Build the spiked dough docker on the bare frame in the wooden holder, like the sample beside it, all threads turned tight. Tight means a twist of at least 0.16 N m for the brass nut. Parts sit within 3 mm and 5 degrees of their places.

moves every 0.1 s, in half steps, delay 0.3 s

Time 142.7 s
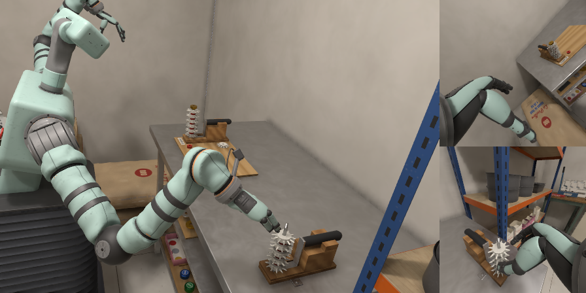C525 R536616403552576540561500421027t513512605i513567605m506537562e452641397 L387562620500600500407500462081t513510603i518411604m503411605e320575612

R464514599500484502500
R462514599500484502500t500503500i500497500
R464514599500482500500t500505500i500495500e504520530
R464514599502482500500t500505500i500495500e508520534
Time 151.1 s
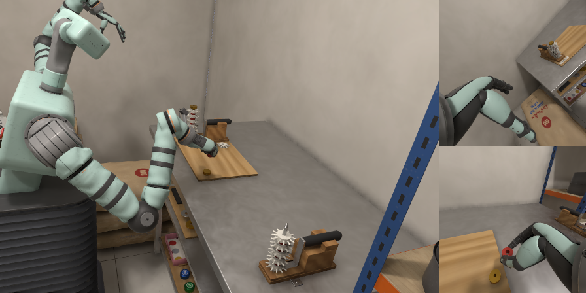C525 R507626496526577558591500458009t514524604i513553606m506538554e460653438 L388562621500600500407500462081t513510603i518411604m503411605e320575612

R534476400498518500500
R532476400498516500500
R532476400500516498500
R532476402500518498500
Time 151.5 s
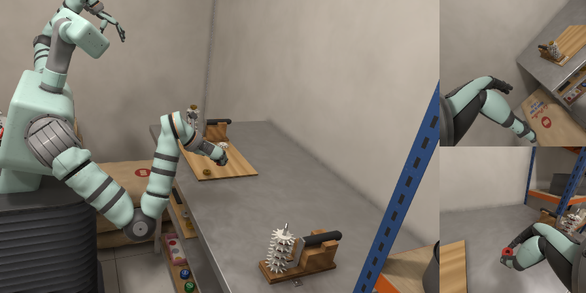C525 R514621473533577554585501447009t514524604i513553606m506538554e460651429 L387562621500600500407500462081t513510603i518411604m503411605e320575612

R532476402500518500500t500507499i501493498
R532476402500516500500t500508498
R532476400498516500500i501492497
R532476400498516498500
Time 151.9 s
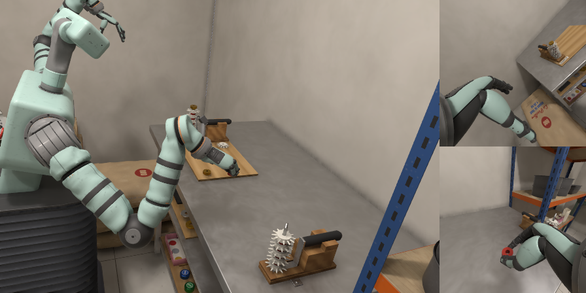C525 R522617452539577550578501437009t514524604i513553606m506538554e460648418 L387562621500600500407500462081t513510603i518411604m503411605e320575612

R532476402500518498500
R530476404500522500500
R530478404500524500500
R532482404498518498500
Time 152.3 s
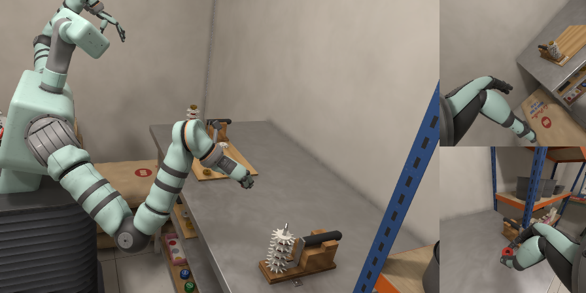C525 R530612429545577545570501429009t513524604i513552605m506538554e460643410 L388562621500600500407500462081t513510603i518411604m503411605e320575612

R532486404498510498500
R528492410
R525496422
R518498445
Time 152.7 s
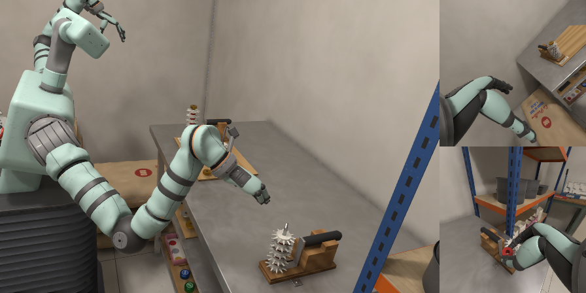C525 R537608408550577539561501420009t513524604i513552605m506538554e459636403 L388562621500600500407500462081t513510603i518411604m503411605e320575612

R510498465500504498500
R503500484t500507499i501494499
R500498496t500505499i500496499m500499501
Rm500499502
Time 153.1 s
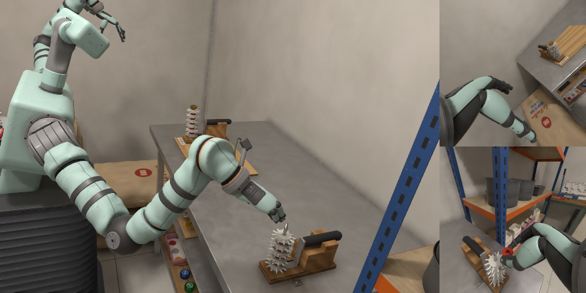C525 R542608395551577538560501420009t513524604i513552605m506538554e458633398 L388562620500600500407500462081t513510603i518411604m503411605e320575612

Ri501495499
Rm500500502
hold
hold
hold
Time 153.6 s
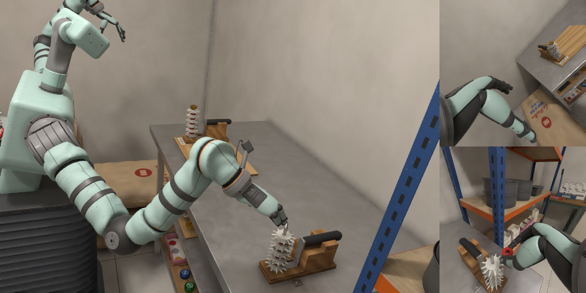C525 R542608394552577538559500419008t513524605i513553606m506537555e458633398 L388562621500600500407500462081t513510603i518411604m503411605e320575612

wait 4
R496498502
hold
R498496500
hold
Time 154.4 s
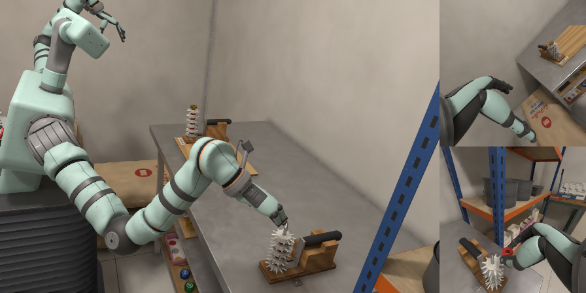C525 R542609395552577538559500419009t513524605i513553606m506537556e458633398 L388562621500600500407500462081t513510603i518411604m503411605e320575612

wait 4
R509498507
R521498515
R527498518498500502500
R527500518
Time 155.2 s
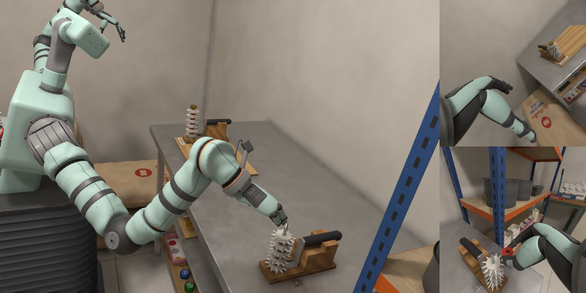C525 R542608395552577538559500419009t513524605i513553606m506537556e459633399 L388562621500600500407500462081t513510603i518411604m503411605e320575612

R521506515
R513510509
R504512504
R498514500
